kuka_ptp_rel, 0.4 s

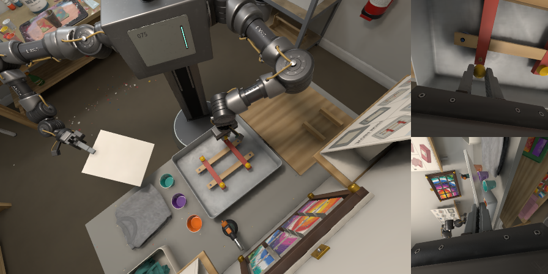R joints 51 101 -101 114 17 33 -33, 384 -450 199, 63 71 -31, -14 -29 -95, 3. L joints 91 20 -112 115 -70 -8 24, 429 143 85, 0 0 -100, 34 -94 0, 23. Torso joints 773. Base. Camera 757 89 915, -39 -4 -92, 22 97 -14

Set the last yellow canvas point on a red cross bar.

R: PTP_REL {A1 0.07, A2 0.23, A3 0.14, A4 0.14, A5 -0.14, A6 0.08, A7 0.08}
R: GRIP(0.2)
L: PTP_REL {A1 -0.96, A2 -0.19, A3 -2.46, A4 -3.22, A5 2.71, A6 -0.70, A7 -3.19}
L: GRIP(0.0)
SET_torso({t1 -1.6})
